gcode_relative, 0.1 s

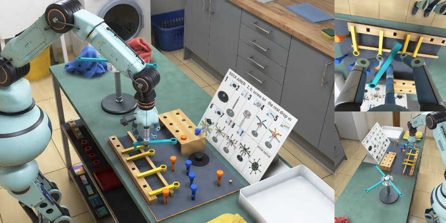R 357 -441 164, -4 0 -100, 38 93 -1, 20, tips 0 -16 147, 17 8 147, -17 8 147. Base. Camera -159 -1608 1158, 38 73 -56, 89 -46 0

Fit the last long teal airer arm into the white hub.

G91 G1 X3.1 Y22.8 Z10.2 A-0.3 B0.2 C-5.8 S4.5
